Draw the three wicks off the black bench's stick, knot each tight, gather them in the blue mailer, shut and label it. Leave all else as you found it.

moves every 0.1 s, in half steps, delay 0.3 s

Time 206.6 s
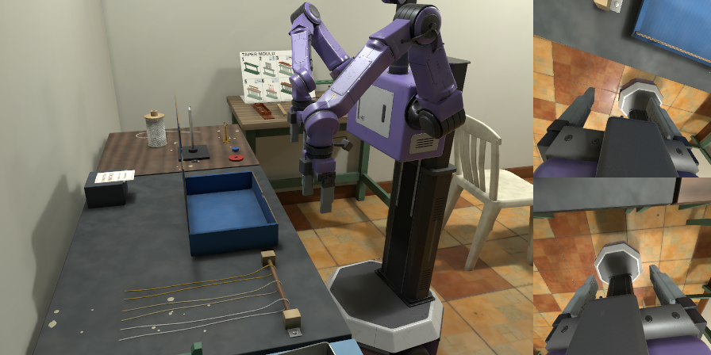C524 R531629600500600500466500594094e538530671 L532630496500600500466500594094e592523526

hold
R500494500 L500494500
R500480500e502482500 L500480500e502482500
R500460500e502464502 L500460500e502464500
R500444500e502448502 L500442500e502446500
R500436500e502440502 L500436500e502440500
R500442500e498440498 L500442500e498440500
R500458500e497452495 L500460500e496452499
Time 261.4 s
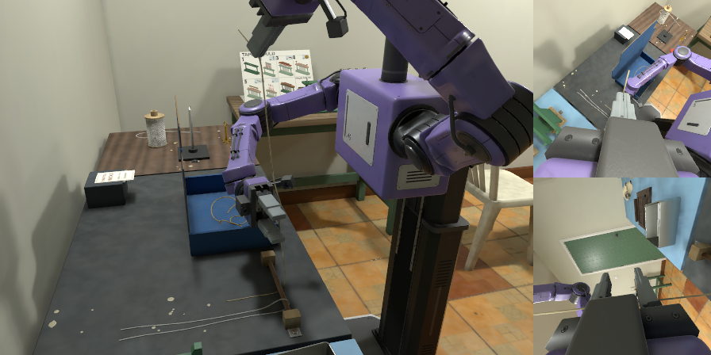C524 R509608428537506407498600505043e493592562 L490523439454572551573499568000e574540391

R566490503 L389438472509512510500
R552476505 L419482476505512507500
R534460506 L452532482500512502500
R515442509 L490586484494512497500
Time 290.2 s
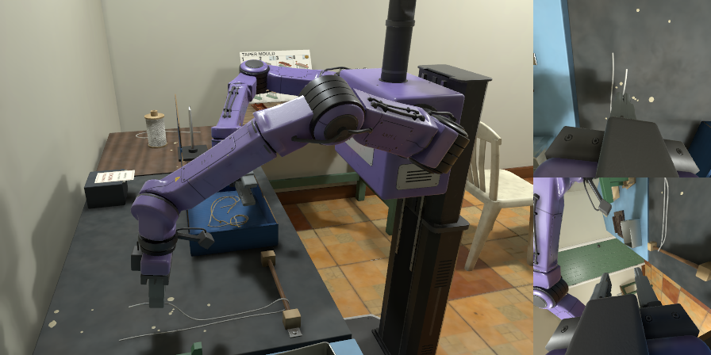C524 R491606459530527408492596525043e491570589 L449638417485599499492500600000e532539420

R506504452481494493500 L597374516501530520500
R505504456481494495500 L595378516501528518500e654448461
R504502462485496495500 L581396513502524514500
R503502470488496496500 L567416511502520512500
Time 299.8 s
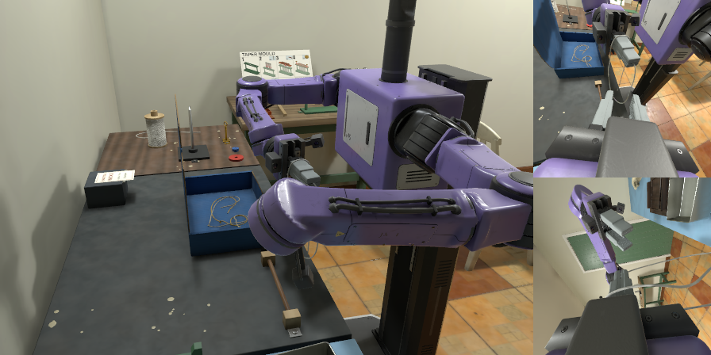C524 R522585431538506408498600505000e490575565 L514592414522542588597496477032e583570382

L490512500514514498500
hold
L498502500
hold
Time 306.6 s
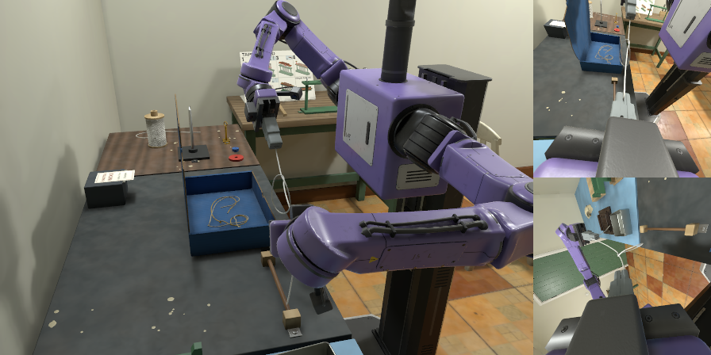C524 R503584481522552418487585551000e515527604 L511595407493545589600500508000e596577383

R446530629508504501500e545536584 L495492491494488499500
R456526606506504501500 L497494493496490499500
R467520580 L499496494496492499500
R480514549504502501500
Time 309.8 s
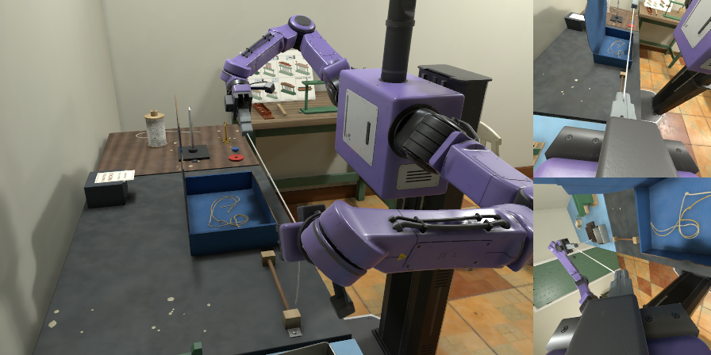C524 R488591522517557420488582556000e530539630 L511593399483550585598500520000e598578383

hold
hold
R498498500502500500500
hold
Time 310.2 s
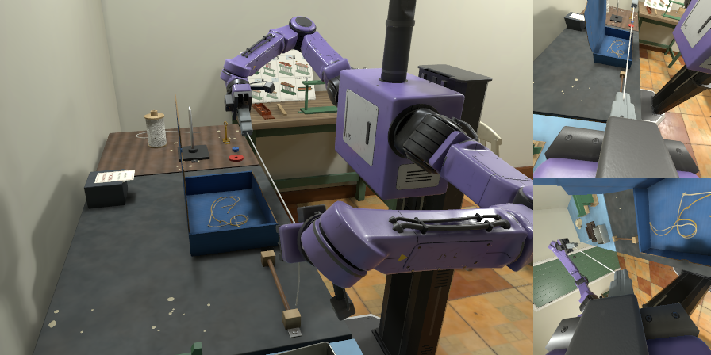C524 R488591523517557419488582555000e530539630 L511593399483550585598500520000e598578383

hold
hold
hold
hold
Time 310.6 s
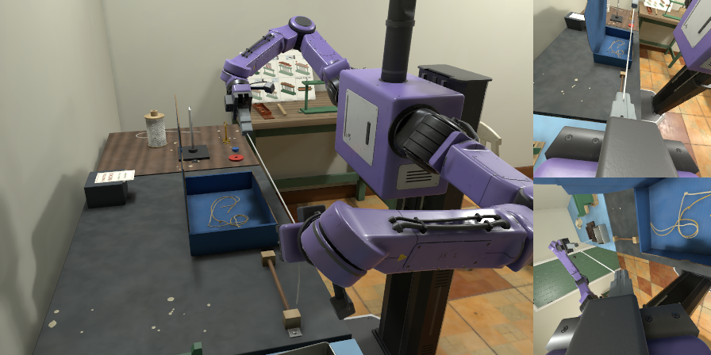C524 R488591523517557420488582556000e530539630 L511593399483550585598500520000e598578383

hold
hold
hold
hold
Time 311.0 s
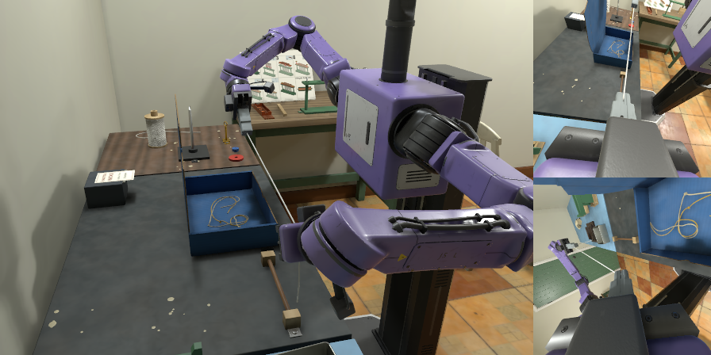C524 R488591523517557420488582556000e530538630 L511593399483550585598500520000e598578383

hold
hold
hold
hold
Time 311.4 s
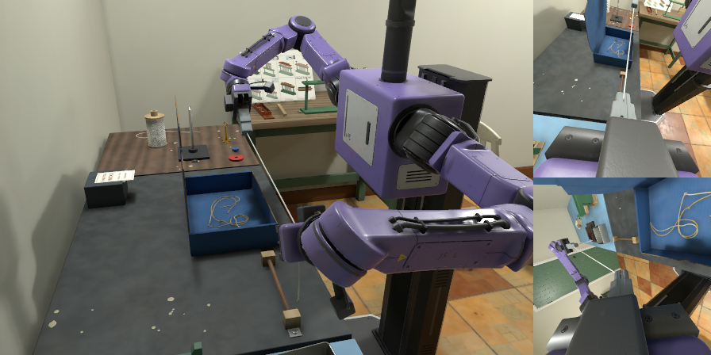C524 R488591523517557420488582556000e530538630 L511593399483550585598500520000e598578383

hold
hold
hold
hold
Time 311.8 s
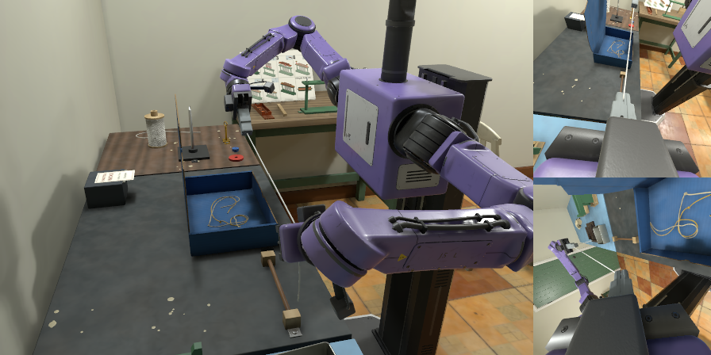C524 R488591523517557420488582556000e530538630 L511593399483550585598500520000e598578383

hold
hold
hold
hold
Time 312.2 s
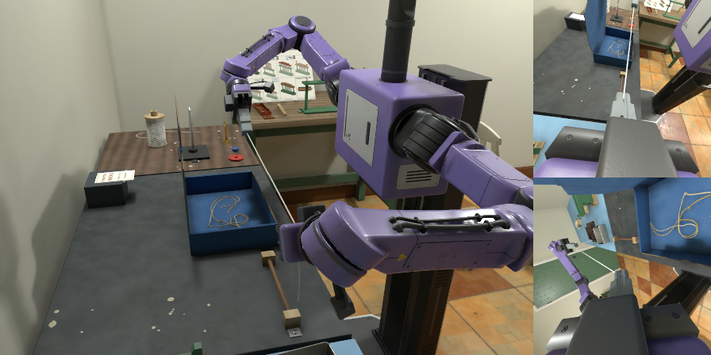C524 R488591523517557420488582556000e530538630 L511593399483550585598500520000e598578383

hold
hold
hold
hold
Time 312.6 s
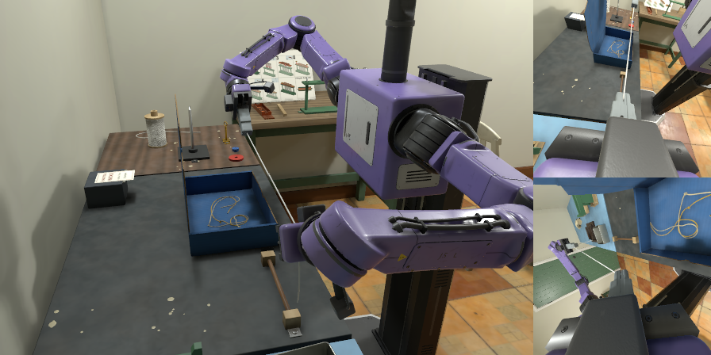C524 R488591523517557420488582556000e530538630 L511593399483550585598500520000e598578383

hold
hold
hold
hold
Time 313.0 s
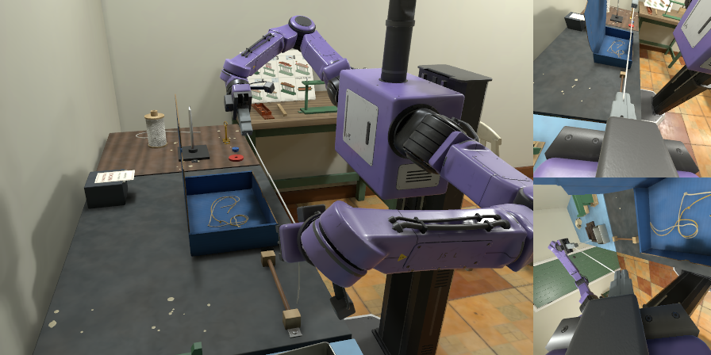C524 R488591523517557420488582556000e530538630 L511593399483550585598500520000e598578383

hold
hold
hold
hold
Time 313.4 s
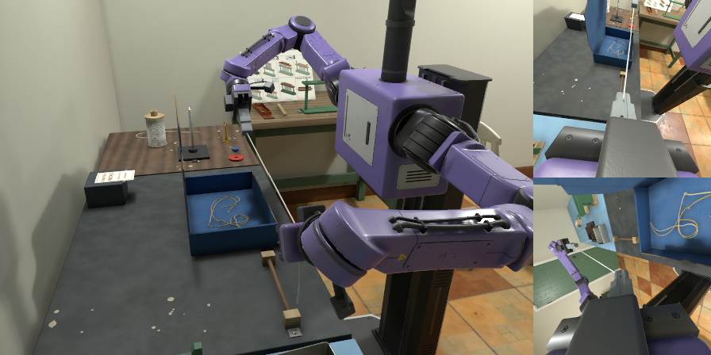C524 R488591523517557420488582556000e530538630 L511593399483550585598500520000e598578383

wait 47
R495498507 L496496512
R492494513502500500500 L489492531500498500500
R482490521 L480486562498498502500
R477486527502502500500 L469482590496498501500
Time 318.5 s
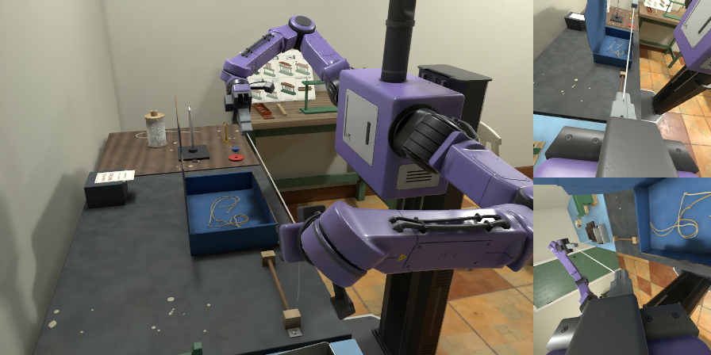C524 R488591523517557420488582556000e530538630 L511593399483550585598500520000e598578383

R470484534504502501500 L461478615494496501500
R466482537 L454476630494496499500
R465480539504502503500e506512511 L453474638
R463478541e504522515 L452474642496496499500
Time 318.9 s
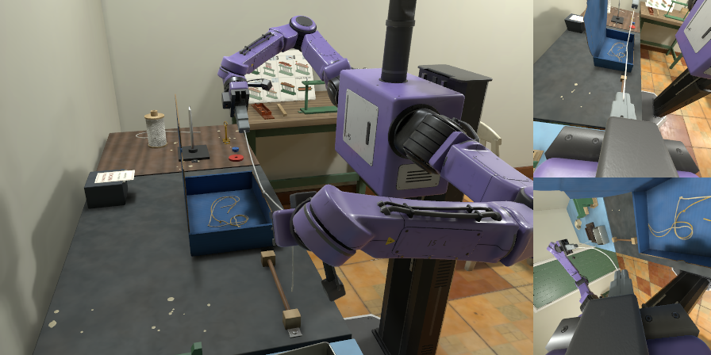C524 R485590526517558420489581557000e531539630 L507591410482551584598500521000e598578383

R463478541504504503500e501530518 L452474642496496499500
R463480542e497530516 L450476644494496499500
R461484540504504501500e496524512 L448480643494496499500
R459490540506504501500 L444486641492496499500
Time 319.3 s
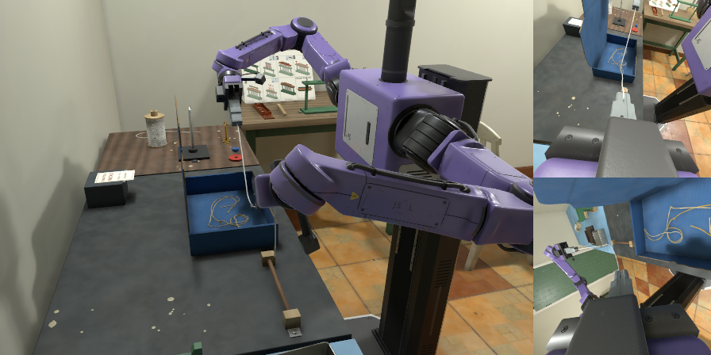C524 R479587532515560421488580558000e531541632 L500587431481554582597500523000e593574382

R457498538508504501500 L440494640490496498500
R455502537510504502500 L437502638488496498500
R455508537510504502500 L433508637488494498500
R453510539510504502500 L433510637486494498500
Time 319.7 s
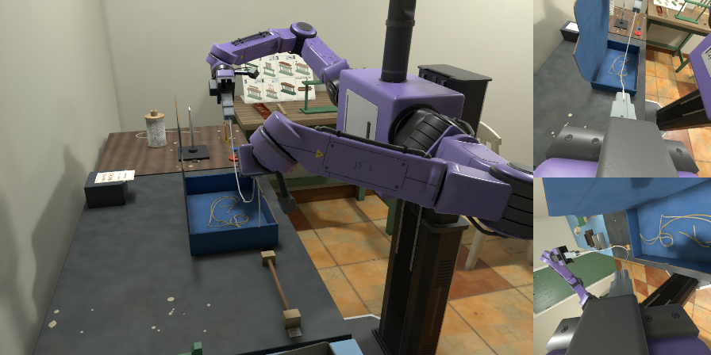C524 R473585538513562422489579561000e531544634 L492584452480557579597500525000e582566382

R453512539510504502500 L431512637486494498500
R453512539510504502500 L431512635486494498500e380434563
R453512537510504502500 L431512635487494496500
R456516535512504502500 L434516631487496496500
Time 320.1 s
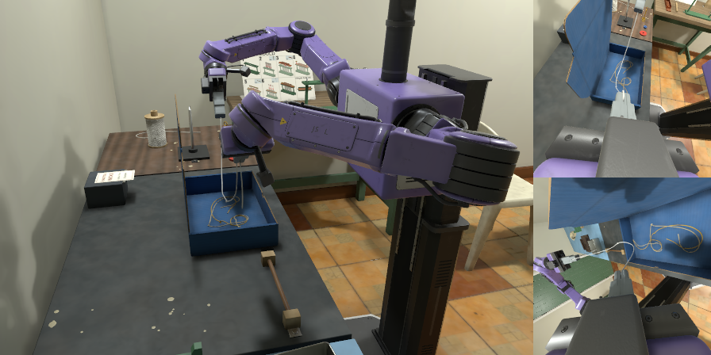C524 R467586544512566425490576565000e529542632 L482586472479563575596500527000e566554388

R465530531514504502500 L446530621487496496500
R476550524516504503500 L458550605485494495500
R495578515518506501500 L481578580481494495500
R509602508522506502500 L499604557479492494500
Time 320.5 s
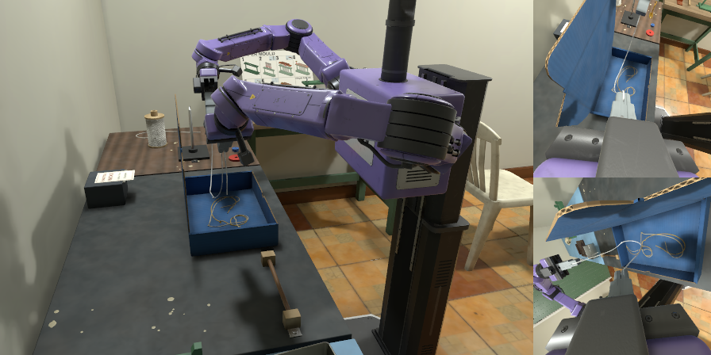C524 R460588549510570429490572569000e527541630 L472588491479569569596500529000e548545399

R522620502524508502500 L514622537477492494500
R529632499526508504500e489502494 L522632526477492492500e461488554
R531636497526508504500e486502490 L525636522475492492500e458490560
R533636497526506504500e477498480 L527638523475494492500e454490569
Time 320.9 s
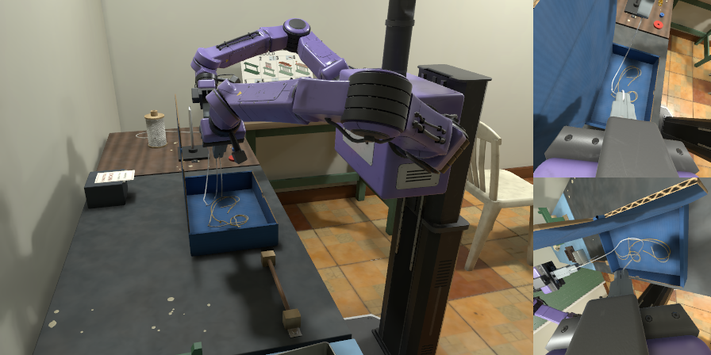C524 R460601551507577436492564576000e526540629 L470601502479576561595500532000e539541410

R533636497526506502500 L527638523475494492500e452490579
R533634497526506502500 L527636521475494492500e451492589
R529626499524506502500 L525628518477494492500
R527616498522504502500 L522618516479494492500
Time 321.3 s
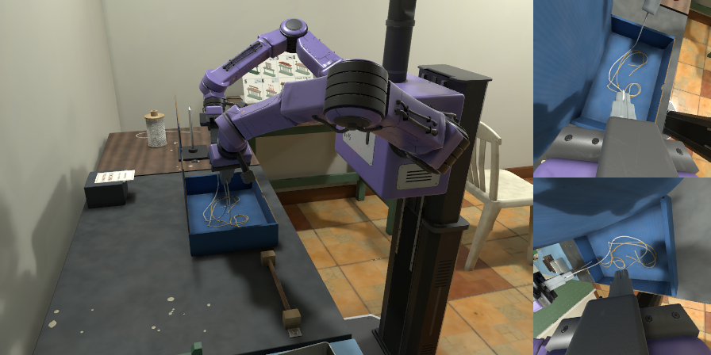C524 R464622551504585447494553584000e523540626 L474622506481584550594500535000e532539419

R522602500520504501500 L518602513483496493500
R518588499518502503500 L514586510485498495500
R512566500 L511566506488500496500
R508546499510500502500 L508546503
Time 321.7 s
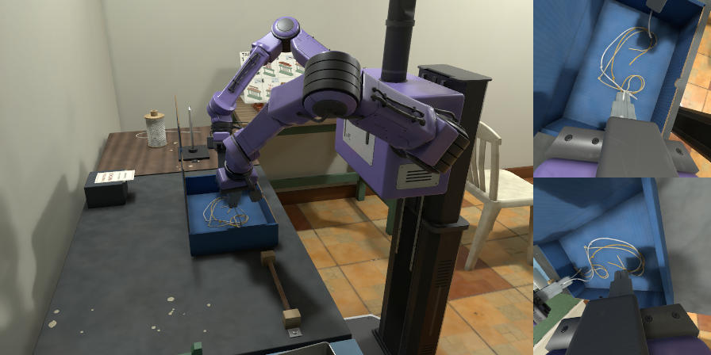C524 R468640550502590457496543590000e516539619 L477640508484590540593500538000e525539433

R506528501 L504526501494500499500
hold
R502506500
hold
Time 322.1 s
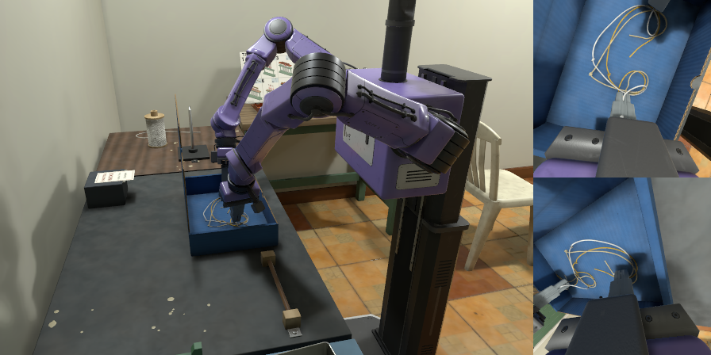C524 R470649550501593463496537593000e511539613 L479649509485592535593500538000e522541439

hold
R500498498500500500523 L500500500500500500540
L500500500500500500540
L500500500500500500540
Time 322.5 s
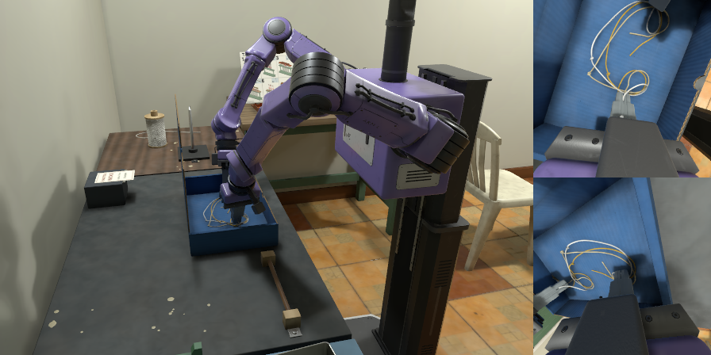C524 R470650550501593463496537593000e511539613 L479649509485593534592501538000e522541440

R500500500 L502500500500500500540
L502500500500500500540
L500500500500500500540
L500500500500500500540
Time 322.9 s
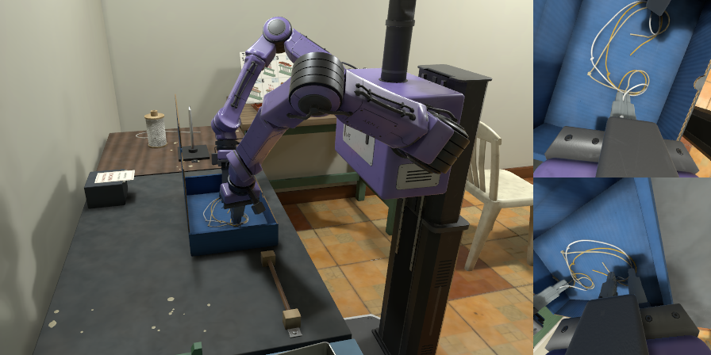C524 R470650550501593463496537593023e511539612 L479649509485593534592501538000e522541440

L500500500500500500540
L500500500500500500540
L500500500500500500515
hold
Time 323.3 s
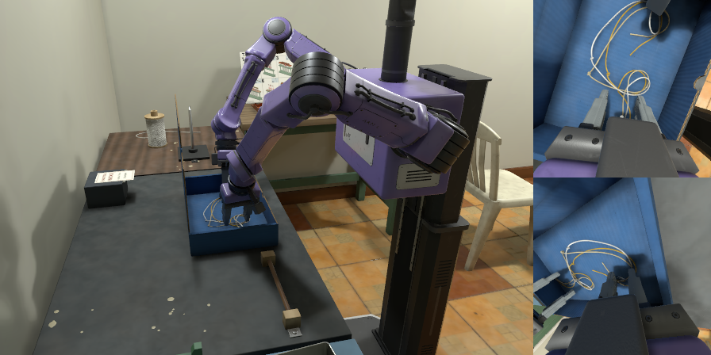C524 R470650550501593463496537593023e511539612 L479649509485593534592501538079e522541440

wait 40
Le498518477
Le495536459
L502500500e492554440
Le493566434
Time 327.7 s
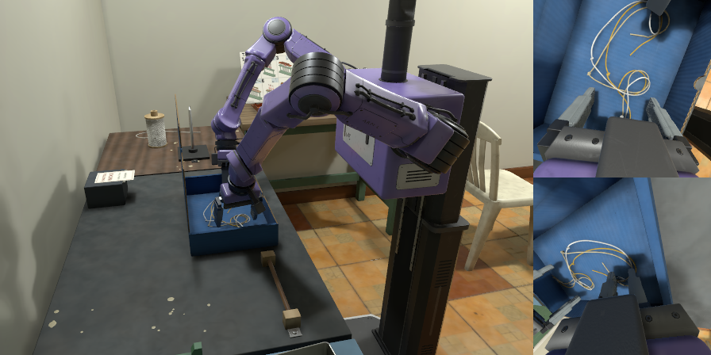C524 R470650550501593463496537593023e511539612 L479650509485593534592501538094e522541440

R504500501 L500494500502496500500e498554441
R510504500 L500486498502492500500
R518506501498500500500 L504470501504488503500
R528510501 L506452501501484506500
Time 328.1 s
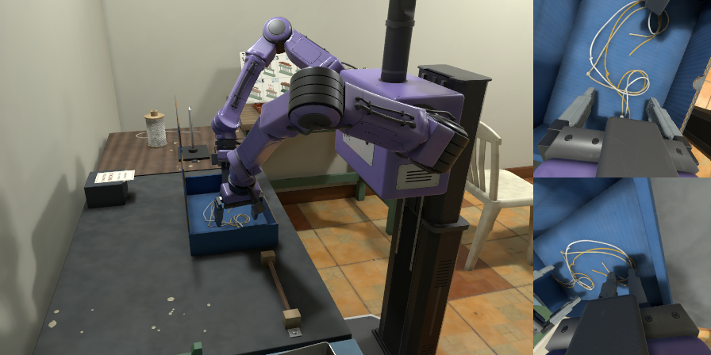C524 R470650550501593463496537593023e511539613 L479649509485593534593501538094e521550431

R530512503 L506438503498486512500
R526512502 L502432500493494519500e529426519
R518510503 L498432500486506526500e531428523
L492436499481516531500
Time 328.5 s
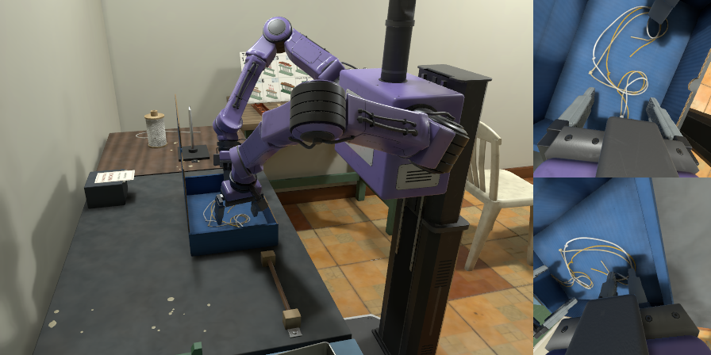C524 R473651550501593463496537593023e511538613 L479645509482592535590502544094e523546430

R506504499 L490438500478522535500
R502504500 L488438502476524537500
R502504500 L488438502475524539500
R502504500 L488436502475524539500
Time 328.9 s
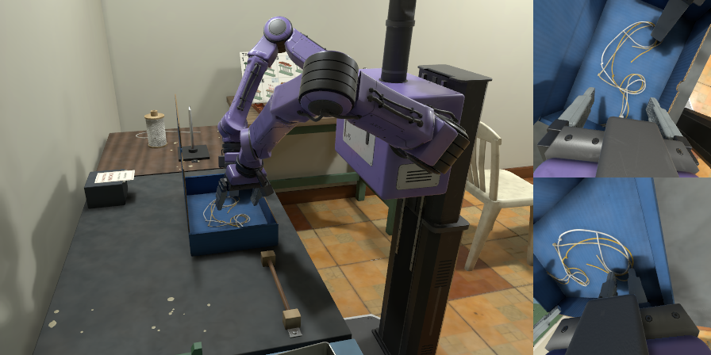C524 R475652551501593463496538593023e511538613 L479635509470591529590516541094e528536433

R502504500 L488438500473526538500e534452526
L488436502474526536500
R502504500 L488436502474526536500
L488434502476526537500
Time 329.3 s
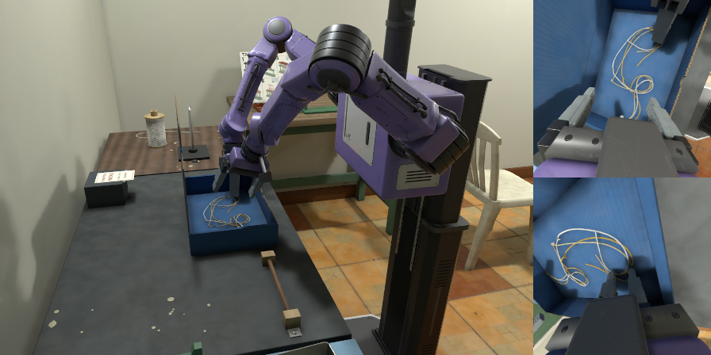C524 R476653551501593462496538593023e511539613 L477626510456587522589538526094e533526438

R502504500 L489434504476526537500
R502504500 L489434504475524539500
L485434506477522539500
R500504500 L479432507481518539500e527476509
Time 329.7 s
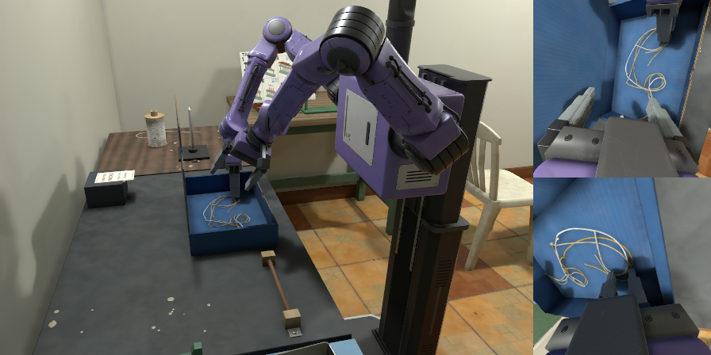C524 R476653551501593463496537593023e511539613 L475616510443580518582557508094e538521441

R500504500 L468426509490510539500e520484503
L458420511497502542500e505498493
L445414515507496544500e497504495
L437410516513490545500e490506500
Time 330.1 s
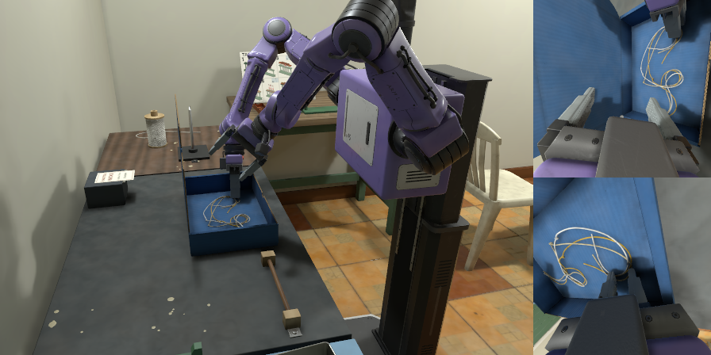C524 R476654551501593463496537593023e511539613 L473606511430569517569572492094e543516443

L432410517517488543500
L435412516519488544500
L445422515518488537500
L458438511513492531500
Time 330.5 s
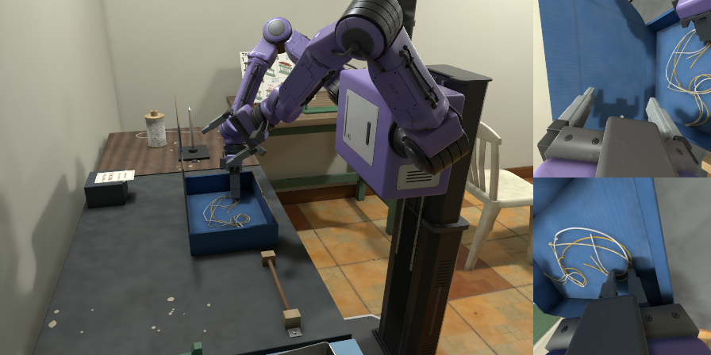C524 R476654551501593463496537593023e511539613 L465594513416552517552585495094e542517443

L470458507509494522500
hold
hold
hold
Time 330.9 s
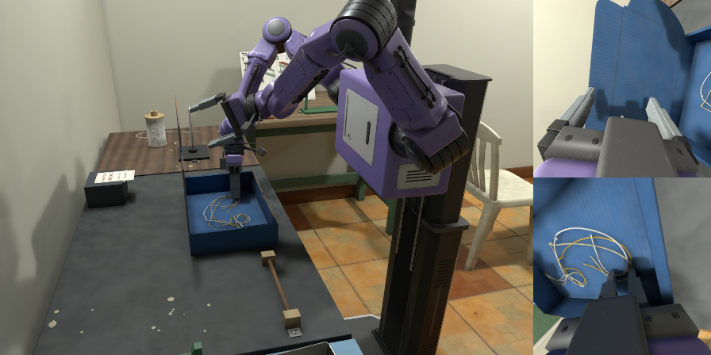C524 R476654551501593463496537593023e511539613 L457582515407534515535594505094e541518445

hold
L488500500
L473502502
L453502502500500502500
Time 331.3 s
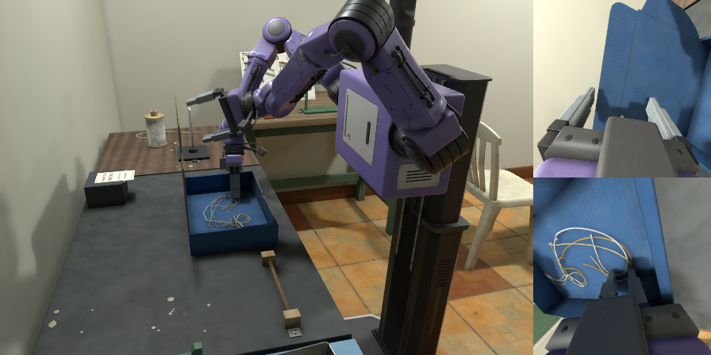C524 R476654551501593463496537593023e511539613 L456580515406530515531595507094e540518445

L439504502499500506500
L439508502499500508500
L445512501498500512500
L464516500495500515500
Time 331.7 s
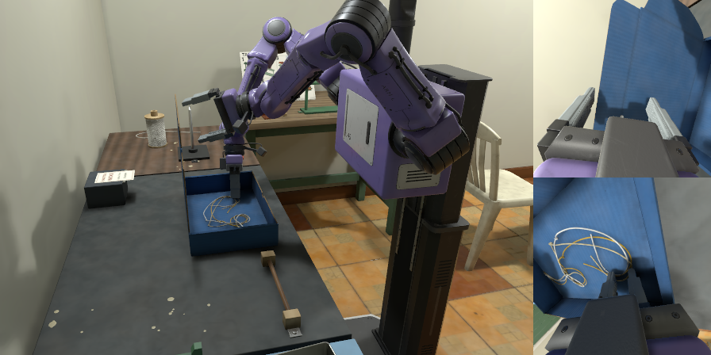C524 R476654551501593463496537593023e511539613 L450580515405529514530595507094e538520446

L480518501494500521500
L500518502493500529500
L513516504492500537500
L523512506491502545500e468536521
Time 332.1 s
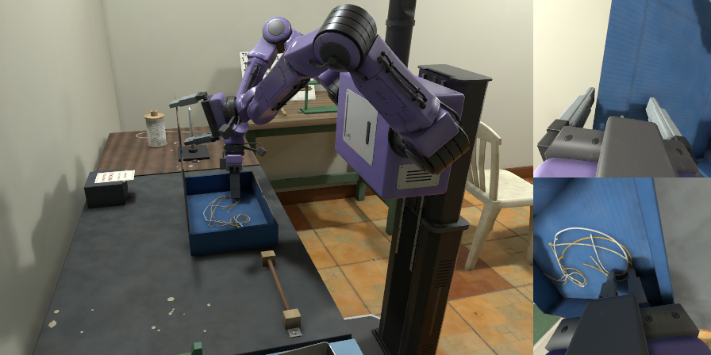C524 R476654551501593463496537593023e511539613 L443582515404523514523597505094e533524449

L525514506490502549500
L523520506490502549500
L521526506488500549500
L519536505488500549500
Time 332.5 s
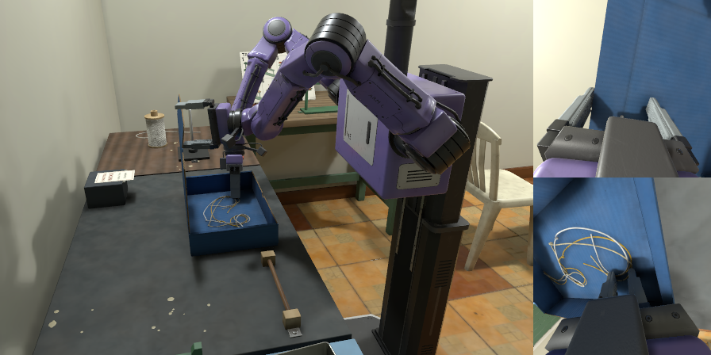C524 R476654551501593463496537593023e511539613 L446583516401502513502600501094e529528452

L517546505489500545500
L513556504490500539500
L510564504491502531500
L506564503494502521500
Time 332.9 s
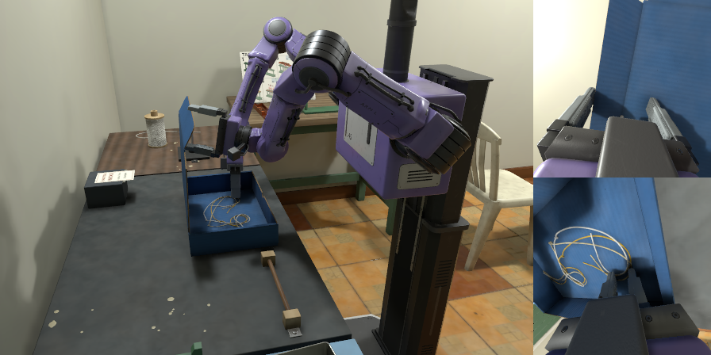C524 R477654551501593463496537593023e511539613 L450585517404477514476597496094e523537456

L502562502
L500552502498500502500
L496536501
L496508501
